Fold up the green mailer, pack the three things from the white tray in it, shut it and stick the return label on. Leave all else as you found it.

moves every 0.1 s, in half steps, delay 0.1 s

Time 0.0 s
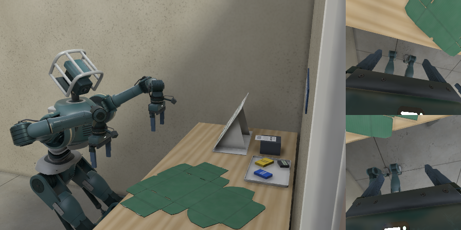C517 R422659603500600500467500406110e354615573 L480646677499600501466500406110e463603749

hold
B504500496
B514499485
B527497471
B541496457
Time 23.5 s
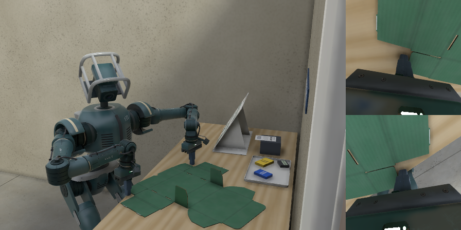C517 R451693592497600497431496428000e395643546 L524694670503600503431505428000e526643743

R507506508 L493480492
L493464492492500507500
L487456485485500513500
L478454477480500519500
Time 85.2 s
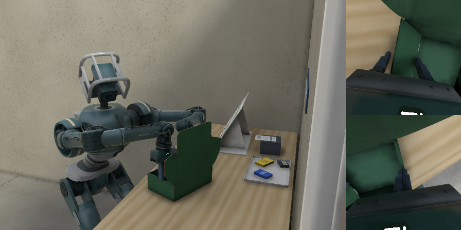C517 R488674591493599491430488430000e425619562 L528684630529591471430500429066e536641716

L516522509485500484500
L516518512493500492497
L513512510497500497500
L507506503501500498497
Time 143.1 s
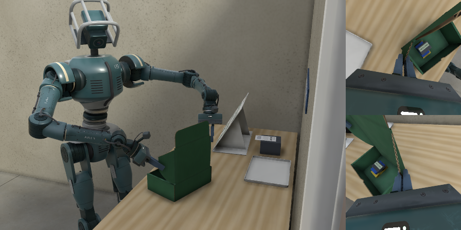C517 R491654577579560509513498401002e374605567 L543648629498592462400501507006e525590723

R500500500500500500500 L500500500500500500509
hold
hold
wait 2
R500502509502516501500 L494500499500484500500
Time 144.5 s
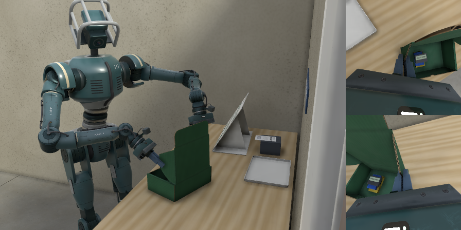C517 R491655583574558467460498408002e378624578 L537648629520591464410502456005e525590724

R507508528494544489500 L474508499485454493500
R505510527493540486500 L476510500484458491500
R503512526491534482500 L477512503483464490500
R501514522487526481500 L477514507480472486500
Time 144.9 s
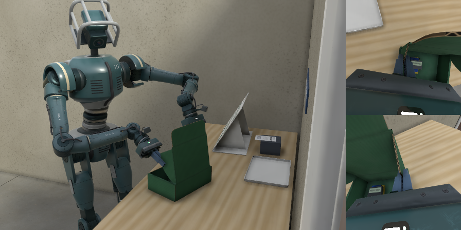C517 R492657588565548442433500425002e386634590 L532650629536586464429501430005e525593723

R497516521485514480500 L480516510479484484500e495520515
R494518517481506480500 L481518513478494481500e494520523
R493520515480500482500 L483520514479498479500e492524527
R491520514480498482500 L483520514479502479500
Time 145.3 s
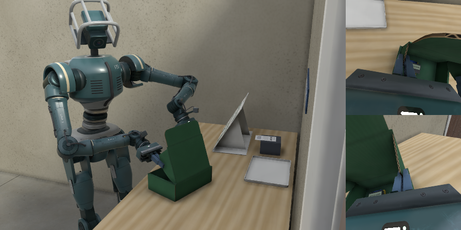C517 R491660591565531430426503433002e387641599 L529653631550574456437497423005e523598725

R490522511478496481500 L483522512481504478500
R493522510479494484500 L485520513483504479500
R494518508483494490500 L489518510486506483500
R497512507487496494500 L491512505491506487500
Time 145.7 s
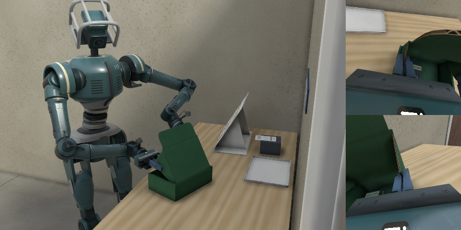C517 R489664593569511428428503431002e385643601 L526657634560560447435497424005e521604730

R498508504 L495506502
R501504503497498501500 L496502498500502500517
hold
L498500499
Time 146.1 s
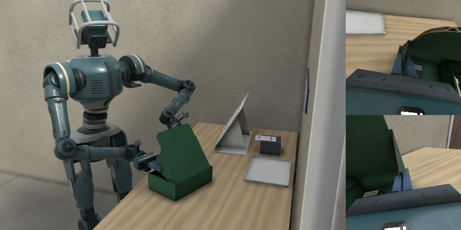C517 R489665593570507429429502430002e384643602 L525658635561556444434497425015e520606732

hold
L492492507
L473474525501502498500
L465460543505508498517
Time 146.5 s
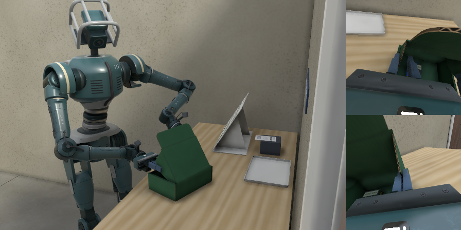C517 R489665594570507429429502430002e384643602 L524657636560556444433497426023e520605732

L480454553514520498500
L509458553525532498500
L536468545535544501500
L551474532539552502520
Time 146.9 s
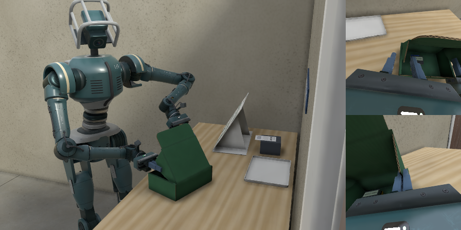C517 R489665594571507430429502429002e384643602 L521648646551563441421507439040e520597744

L554470516541554501500
L546466501541556501500e505448503
L535462487541556501500
L528460478541556501500
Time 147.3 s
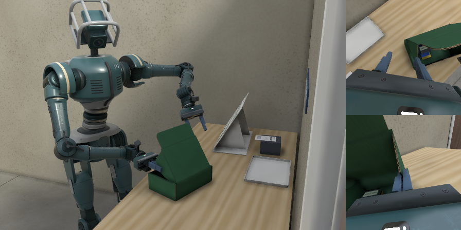C517 R489665594571507430429502429002e384643602 L532642649528580447404519477060e519583752

L523460469541556501500
L522458466541556501500
L520458465542556500500
L510460459541556501520
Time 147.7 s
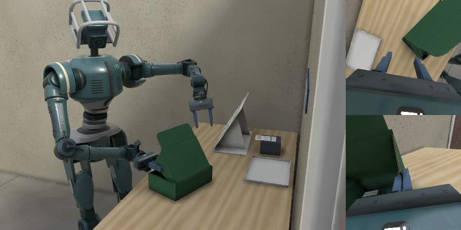C517 R489665594571507430429502429002e384643602 L538633643510593465404518522060e524577739

L488468444539554501500
L465478429535548501500
L441490418527538499500e486476372
L429500416521528498500
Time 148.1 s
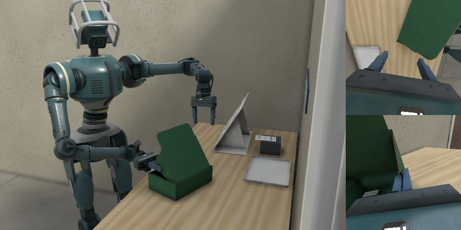C517 R489665594571507430429502429002e384643602 L534627630500599489419506559080e526572714

L434504428516520499500
L450504446511514501500
L475502473504508500500
hold
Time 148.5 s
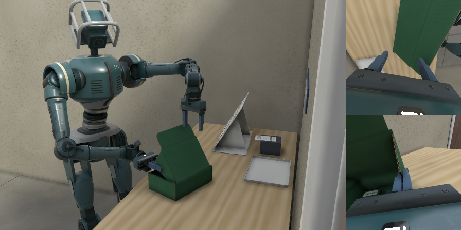C517 R489665594571507430429502429002e384643602 L521627617500600500428500570080e521570693

L502500501
hold
hold
L493506506
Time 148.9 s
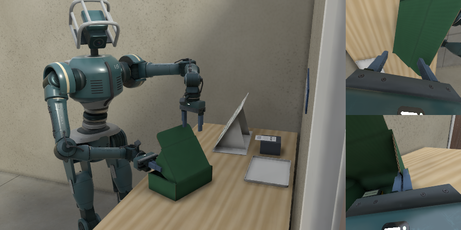C517 R489665594571507430429502429002e384643602 L521627617500600500429500570080e520570692

L483514512500498500500
L477518516
L478518514
L479520512
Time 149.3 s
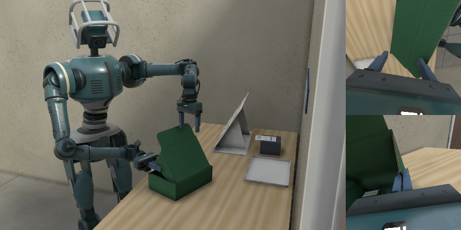C517 R489665594571507430429502429002e384643602 L517629619500600500428500569080e521571694

L480522510
L480524506
L481528502e500504500
Re506496496 L482532501
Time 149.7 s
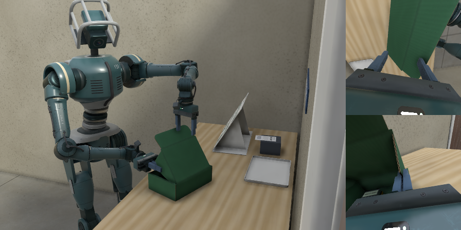C517 R489665594571506429429502429002e384643602 L514633621500600500428500570080e522573696

L482532501
L482534501
L482534501498498499497
L486534498
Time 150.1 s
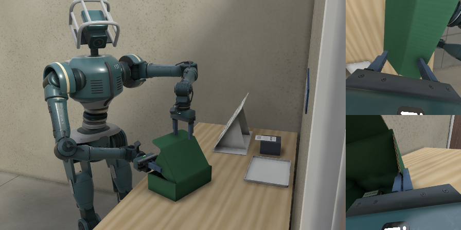C517 R489665593570506429429502430002e384643601 L510639622500600501428500570079e522574695

L491534491498498499492
L494536489
L501536489498498499489
L504536491496500498500
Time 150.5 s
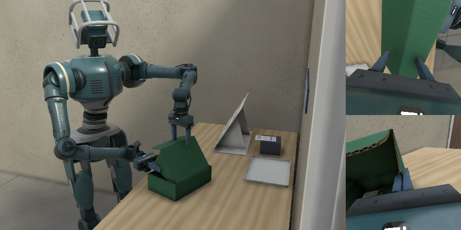C517 R489665593570507429429502430002e384643601 L508645621500600501428499569066e521577694

L509534491492500494486
L510528489486498487500
L512520488479498479487
L514514489475500473500
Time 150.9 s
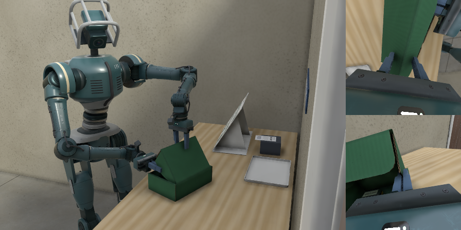C517 R489665593570507429429502430002e384643601 L510650619506600494428508569045e521580694

L513514491473500472490
L513510491473500472490e506498520
L510510492476500476500e504502515
Re501502498 L507508494485500484500e501502507
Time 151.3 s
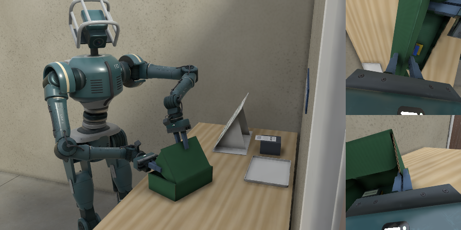C517 R489665593570507429429501430002e384642601 L512651618525594476433535565029e523580698

hold
hold
hold
hold
R501500503500500500520
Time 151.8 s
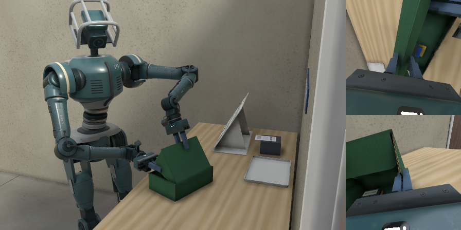C517 R489665593570507429429501430002e384643601 L512652617529591472434541563029e523580699

hold
hold
hold
R490500508
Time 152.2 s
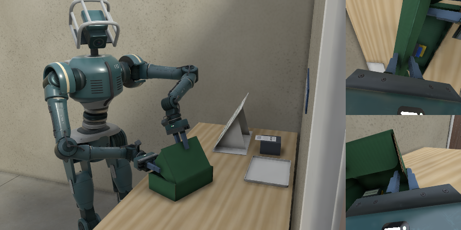C517 R489665594570507429429501430022e385643601 L512652617529591472434541563029e523580699

R472498527
R456498543
R449496549
R449494549e470510508 L500512500493500492500
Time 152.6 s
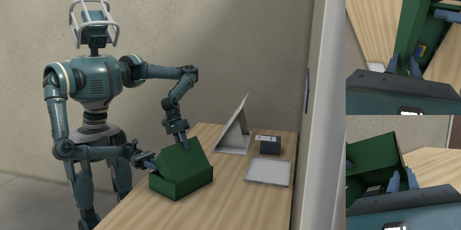C517 R484665599570507429429501430022e381644603 L512652617529591472434541563029e523580699

R455496545 L494526504480502477500
R467496514490496502508 L487540509470502469500
R488496459477488507500 L484546515467502467500
R500490410461482513500 L484546515469502468500
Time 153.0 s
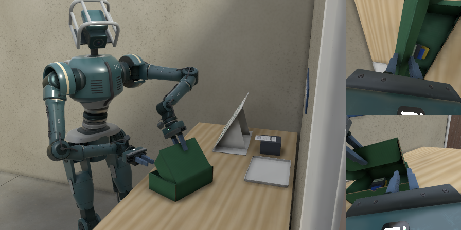C517 R474664607571506430430499429022e375646604 L511655618540583461441556558029e523584701

R505486384452478518500 L488546512472500470500
R502478376449474520500e466424407 L489542510473500472500
R501474375447474524500 L490540511476500476500
R495470372446474526500 L491534509490500489504
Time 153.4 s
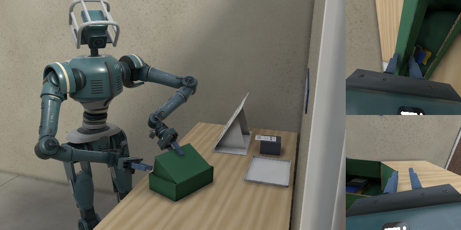C517 R475660586581494442443468424030e368634587 L507664621556562444456579543029e522596702

R489474376449476529500 L494520508512500512500e502492496
R480478376450478532500 L496506505529500529503
R473484377452482533500 L496502505535500534500
R464496378453484535500e472432470 L495500506534500536505
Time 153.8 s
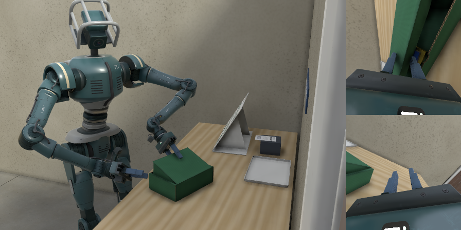C517 R472654560591493460466431436030e360617573 L506668623553566447453575547038e521597702

R457508379455488536500e485442475 L495500506534500536500
R449522382455492534500e495456482 L495498506534500536507
R443536385458494534500 L491498509534500536500
R445540395462496531500 L491496509534500536512
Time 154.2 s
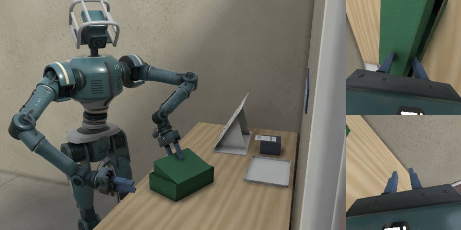C517 R464656534595505469492408461030e356605568 L504668624534588466438547562052e523588701

R452538414469498525500 L488498512535498534500
R468528446479498517500 L485502513531498532519
R485516475 L478518519527500528500
L481532518518500519500
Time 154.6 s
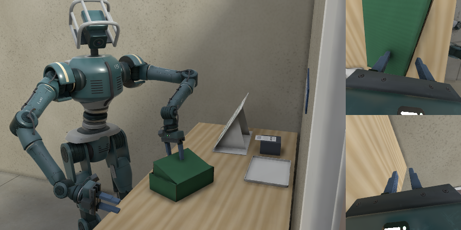C517 R454663516594515469510402483030e359603567 L502667626511599489430516569073e522585698

L487542514509500509500
L494540508
L497534505
L498524504
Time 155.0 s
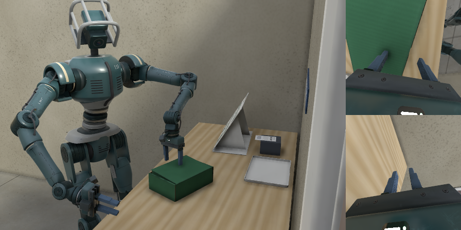C517 R453664516594516469511402484030e359604567 L500673629503600497429504570080e521589696

Le498500495
hold
hold
hold
